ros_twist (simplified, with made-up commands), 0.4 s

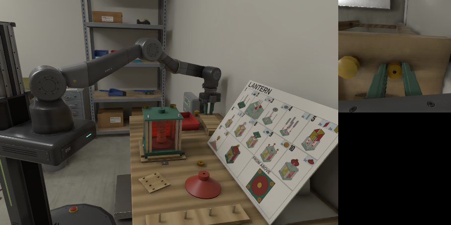R 635 502 14, 0 0 -100, 84 54 0, 23. Base. Camera 688 -660 406, -22 92 -32, 97 24 3

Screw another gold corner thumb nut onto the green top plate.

twist: {linear: {x: -0.014, y: -0.038, z: 0.148}, angular: {x: 0.01, y: 0.00, z: 0.07}}
gripper: {position: 0.013}
cmd_vel: {linear: {x: 0.000, y: 0.000}, angular: {z: 0.000}}
